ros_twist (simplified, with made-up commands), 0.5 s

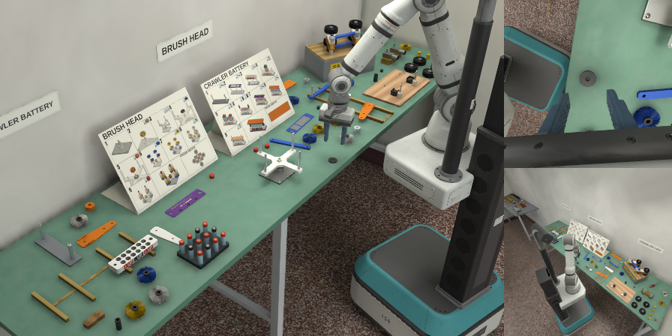R 274 328 91, 0 0 -100, 84 55 0, 48. Base. Camera -1015 1604 1239, 66 -48 -58, -58 -81 0

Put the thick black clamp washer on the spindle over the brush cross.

twist: {linear: {x: 0.000, y: 0.001, z: -0.058}, angular: {x: 0.00, y: 0.00, z: 0.00}}
gripper: {position: 0.048}
cmd_vel: {linear: {x: 0.000, y: 0.000}, angular: {z: 0.000}}
